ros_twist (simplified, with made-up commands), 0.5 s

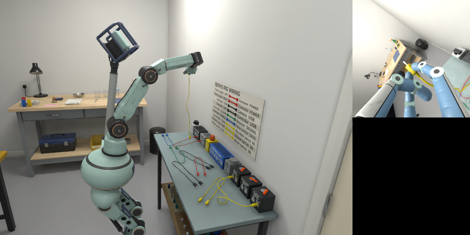R 516 304 591, 6 89 -45, 2 -45 -89, 18, tips 0 28 101, 13 2 146, -11 1 144. Base. Camera -11 -1343 795, 25 92 -32, 97 -25 3

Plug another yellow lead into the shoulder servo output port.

twist: {linear: {x: 0.000, y: 0.000, z: 0.000}, angular: {x: 0.00, y: 0.00, z: 0.00}}
gripper: {position: 0.003}
thumb: {thumb_x: 0.000, thumb_y: 0.000, thumb_z: 0.000}
index: {index_x: 0.000, index_y: 0.000, index_z: 0.000}
middle: {middle_x: 0.000, middle_y: 0.000, middle_z: 0.000}
cmd_vel: {linear: {x: 0.000, y: 0.000}, angular: {z: 0.000}}
